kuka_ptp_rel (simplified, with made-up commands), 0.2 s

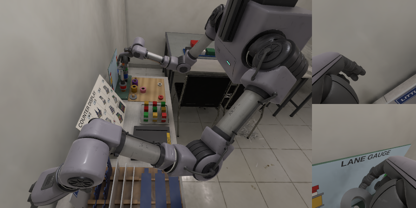R joints 16 17 92 -1 -73 59, 583 -416 1048, 25 23 -94, 62 -78 -2, 35, tips 15 11 125, 23 77 126, 5 45 63, -12 43 56, -28 39 51. L joints 33 27 88 29 -84 -1, 615 441 1146, 0 -2 -100, -100 1 0, 96, tips 15 12 123, 26 -105 124, 5 -106 125, -16 -106 122, -40 -102 103. Torso joints 625. Base. Camera 402 605 1633, -7 -73 -68, -100 3 7

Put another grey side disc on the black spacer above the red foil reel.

R: PTP_REL {A1 -0.23, A2 -0.21, A3 -0.47, A4 -0.22, A5 0.69, A6 0.08}
R: GRIP(20.2)
